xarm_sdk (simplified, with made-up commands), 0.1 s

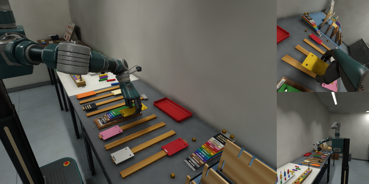R 483 -406 116, 0 -2 -100, -1 -100 2, 56, tips 15 10 125, 24 81 125, 6 81 126, -10 41 63, -22 39 57. Base. Camera 119 -1028 598, 47 75 -47, 85 -53 0
arm.set_servo_cartesian([482.6, -405.8, 115.6, 178.8, -0.3, -0.6])
arm.set_gripper_position(498)
arm.move_thumb(15.4, 9.8, 124.7)
arm.move_index(23.8, 81.0, 125.3)
arm.move_middle(6.0, 81.0, 125.7)
arm.move_ring(-10.2, 40.6, 63.2)
arm.move_little(-21.6, 39.4, 57.3)
base.move(0.0, 0.0, 0.0)

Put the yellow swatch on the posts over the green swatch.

arm.set_servo_cartesian([468.3, -352.1, 113.9, 179.0, 0.1, -0.6])
arm.set_gripper_position(473)
arm.move_thumb(15.4, 11.7, 124.7)
arm.move_index(23.7, 80.3, 125.3)
arm.move_middle(6.0, 80.0, 125.5)
arm.move_ring(-10.3, 40.8, 63.0)
arm.move_little(-21.3, 39.4, 57.2)
